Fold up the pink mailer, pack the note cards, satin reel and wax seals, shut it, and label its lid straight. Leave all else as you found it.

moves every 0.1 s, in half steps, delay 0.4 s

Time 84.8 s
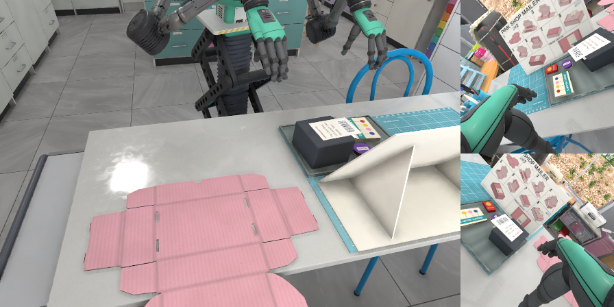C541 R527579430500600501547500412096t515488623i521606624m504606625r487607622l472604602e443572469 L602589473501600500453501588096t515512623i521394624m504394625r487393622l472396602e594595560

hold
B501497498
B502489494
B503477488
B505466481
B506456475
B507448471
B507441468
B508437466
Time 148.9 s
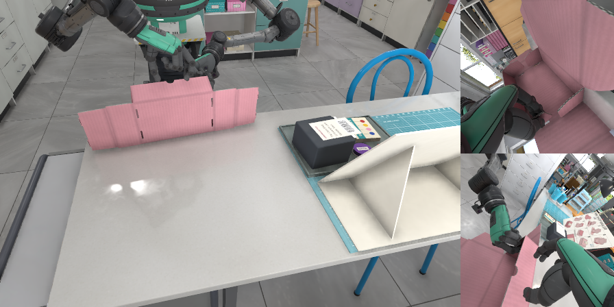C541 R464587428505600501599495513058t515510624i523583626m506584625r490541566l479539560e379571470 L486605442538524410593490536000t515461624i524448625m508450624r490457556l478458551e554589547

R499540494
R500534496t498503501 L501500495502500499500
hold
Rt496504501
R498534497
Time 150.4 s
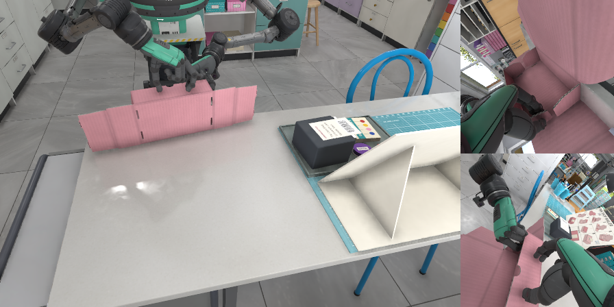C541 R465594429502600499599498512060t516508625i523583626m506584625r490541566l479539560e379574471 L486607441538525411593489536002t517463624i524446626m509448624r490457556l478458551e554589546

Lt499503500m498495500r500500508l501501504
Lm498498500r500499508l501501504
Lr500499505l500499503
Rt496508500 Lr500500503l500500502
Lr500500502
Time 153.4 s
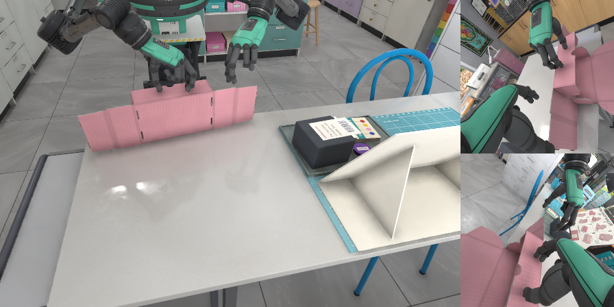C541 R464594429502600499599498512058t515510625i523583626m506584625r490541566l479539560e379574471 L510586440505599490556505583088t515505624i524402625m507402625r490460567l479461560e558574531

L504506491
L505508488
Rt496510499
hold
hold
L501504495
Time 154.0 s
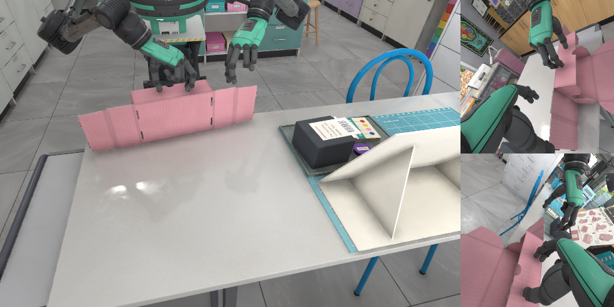C541 R464594429502600499599498512058t516510625i523583626m506584625r490541566l479539560e379574471 L510587440505599490556506583088t515505624i524402625m507402625r490460567l479461560e558574532

L501512495
L501540495e503504512
L504566495
Rt496510500 L507570500
L508560509499502498500
L509538520497506499500
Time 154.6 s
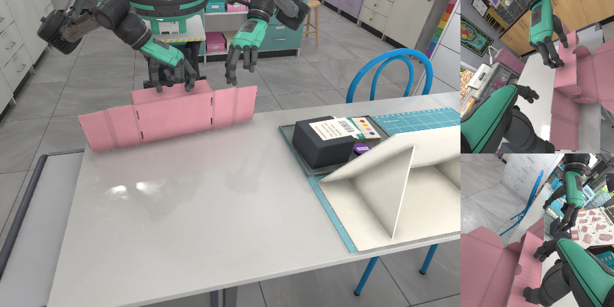C541 R464594428502600499599498512058t515510624i523583626m506584625r490541566l479539560e379574471 L510589439505599490556506583088t515505624i524402625m507402625r490460567l479461560e558574532

L509520532496508498500t500499500i500501500m500501500r500499499
L505508539496510498500t500494501i500504501m500504501r500499498l500500499
L495502543496510498500t500487502i500508502m500507501r500500497l501499498
L485500541496512498500t501475501i500514502m500512500r500500497l501500497
Rt494512500 L476500538495512496500t501474499i500515501m499513499r500500497l501499497
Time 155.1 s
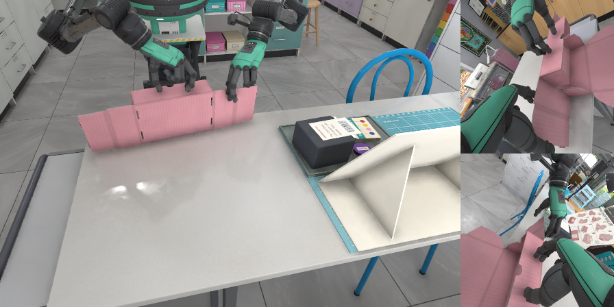C541 R464594428502600499599498512058t514510624i523583626m506584625r490541566l479539560e379574471 L512602442506599489557506582088t515505624i524402625m507402625r490460567l479461560e559576539

Rt493512500 L468500533495514496500t502464493i499520499m499518497r500500497
L463500524494514494500t501476494i500514498r500500497l501500498
Rt492512500 L461500516494512494500t499522500i502491498m500493501r500500502l500500502
Rt492513500 L462500511494510494500t498521503i502496499m501498502r500501503l500500502
L468502509494510494500t499524503i502490500m501494502l500500502
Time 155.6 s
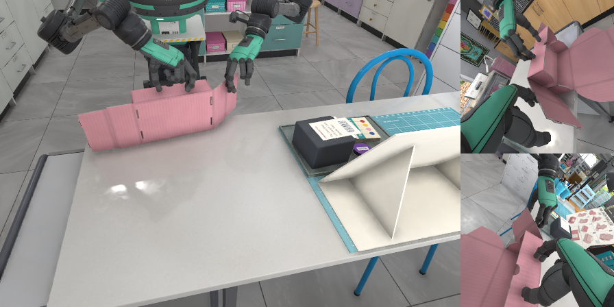C541 R464594429502600500599498512059t518509624i523583626m506584625r490541566l479539560e379574471 L510602453508598483565508576053t516482626i523415627m506414625r490460563l479461557e564572549

L475502508494510494500t500505500i502498500m500502500r500500502l500500502
L477504512494508494500t500507500i502491500m500495500
Rt493512499 L479504515494508494500t500507500i501490500m500493500
L479504515493508492500i500491499m500494500l500501501
Rt494512499 L478506511491508493500
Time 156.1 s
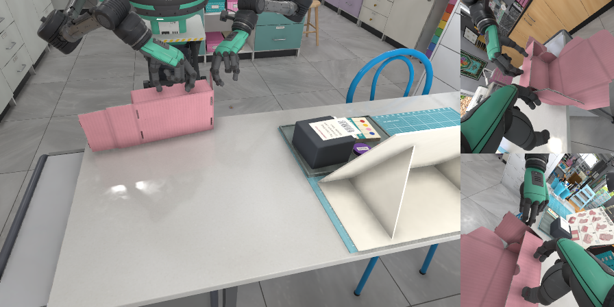C541 R464594429502600500599498512058t517510625i523583626m506584625r490541566l479539560e379574471 L499601459511596475573509567052t515486625i524419625m507419625r490461564l479460558e564573550

L475506505491508493500i499500500
L473508502491508493500i499504501
Rt497511499 L472510496490508492500m500498500
L472510491490508492500m501497500
L473510486489508490500
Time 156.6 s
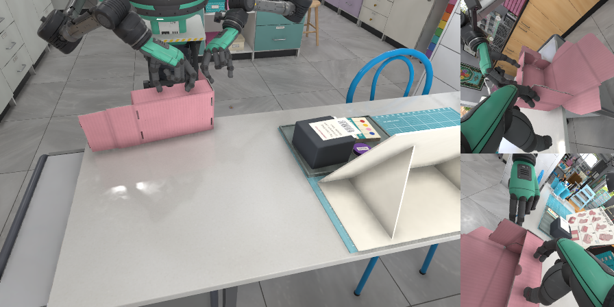C541 R464594429502600499599498512058t514511625i523583626m506584625r490541566l479539560e379574471 L494601463515594468578509562068t515493625i525408625m506414625r490460566l479461559e564573551

Rt500511500 L476510479489508490500i500501500m501496500
L479512476489508490500
Rt502510500 L482512473489510490500m500495500
Rt503510501 L486514473487512489500
Rt504509501 L490516471484512489500
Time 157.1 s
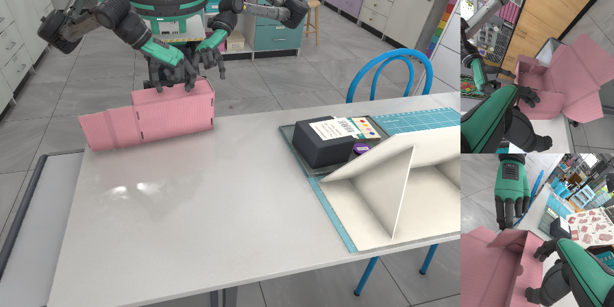C541 R464594428502600499599498512057t511511624i523583626m506584625r490541566l479539560e379574471 L487603463519589458583509556066t515494625i524412625m506415625r490460566l478461560e561578548

L494520474481512488500m500496500
Rt505509500 L496518474481512488500
L499514482489508493500
hold
Rt502509500 L502504492m499495501
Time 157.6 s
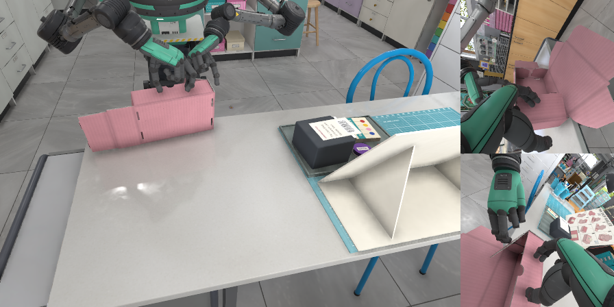C541 R464594428502600498599498512057t512511624i523583626m506584625r490541566l479539560e379574471 L482605456523580444589506546066t515494625i524413625m507413625r490460566l478461560e557583545

L502502492502500499500
hold
hold
Lm498496501
Rt500509500
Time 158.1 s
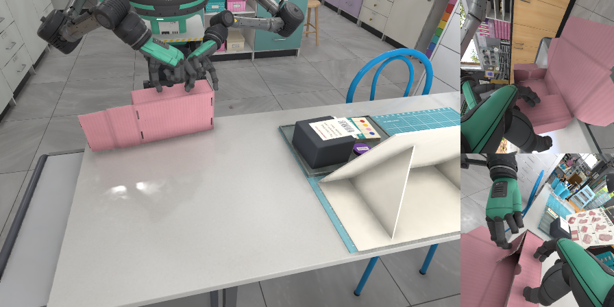C541 R464594428502600499599498512058t516511624i523583626m506584625r490541566l479539560e379574471 L482607454524574437591506541066t515494625i524413625m507413625r490460566l478461560e557584545

L503506489495500499500m499500500
L505514481484504493500t500491500i500505500m500505499r500499499l500499499
Rt499509500 L505520474478506487500t501480499i499510500m500511499r500500497l501500497
L509526472476506486500t502466494i499517498m500517497r500500497l501500497
L512528470473504486500t500504500i500499500m500501501r500500502l500500501
